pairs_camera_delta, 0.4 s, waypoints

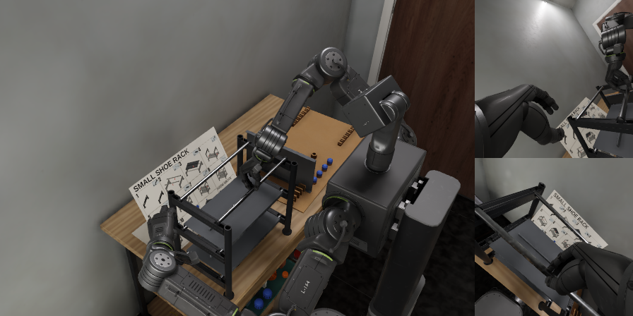R 50 90 1485, 21 84 50, -77 -17 61, 7, tips 12 32 103, 18 51 106, 4 51 107, -8 34 55, -18 33 50. L -163 168 1256, 12 10 99, 21 97 -12, 31, tips 8 -18 104, 18 -61 105, 4 -62 105, -8 -34 56, -18 -33 50. Base. Camera 1407, 0 -74 -67

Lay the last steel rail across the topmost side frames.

R: position x=+0 y=+6 z=+6 rotation rx=+0.1 ry=+0.0 rz=-0.1 grip=-7 thumb thumb_x=+2 thumb_y=+16 thumb_z=-6 index index_x=-1 index_y=-9 index_z=-3 middle middle_x=+0 middle_y=-7 middle_z=-2 ring ring_x=+0 ring_y=+0 ring_z=+0 little little_x=+0 little_y=+0 little_z=+0 | L: position x=+0 y=+0 z=+0 grip=-1 thumb thumb_x=+0 thumb_y=+0 thumb_z=+0 index index_x=+0 index_y=-1 index_z=+0 middle middle_x=+0 middle_y=+0 middle_z=+0 ring ring_x=+0 ring_y=+0 ring_z=-1 little little_x=+0 little_y=+0 little_z=+0 | base forward=+0 left=+0 turn_left=+0.0
